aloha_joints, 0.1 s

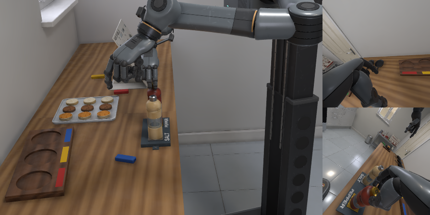R joints 52 73 -85 129 60 -30 2, 428 -98 1036, 1 -1 -100, 31 95 -1, 28, tips 17 24 124, 26 69 125, 6 69 125, -13 40 65. L joints 25 77 -25 117 51 -69 72, 601 338 1221, 7 -19 -98, -91 -42 1, 46, tips 17 -4 124, 27 -88 125, 6 -44 75, -13 -40 66. Torso joints 870. Base. Camera 751 1391 1610, -21 -89 -41, -97 25 -6
[0.434, 1.345, -0.438, 2.038, 0.891, -1.206, 1.261, 0.48, 0.017, -0.004, 0.124, 0.027, -0.088, 0.125, 0.006, -0.044, 0.075, -0.013, -0.040, 0.066, 0.914, 1.282, -1.489, 2.253, 1.044, -0.517, 0.037, 0.30, 0.017, 0.024, 0.124, 0.026, 0.069, 0.125, 0.006, 0.069, 0.125, -0.013, 0.040, 0.065, 0.870, 0.000, 0.000, 0.000]

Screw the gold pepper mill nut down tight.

[0.434, 1.345, -0.438, 2.037, 0.892, -1.206, 1.260, 0.48, 0.017, -0.003, 0.124, 0.027, -0.088, 0.125, 0.006, -0.044, 0.075, -0.013, -0.040, 0.067, 1.086, 1.238, -1.542, 2.164, 1.598, -0.569, -0.590, 0.29, 0.017, 0.023, 0.124, 0.025, 0.069, 0.125, 0.006, 0.068, 0.125, -0.013, 0.040, 0.067, 0.869, 0.000, 0.000, 0.000]
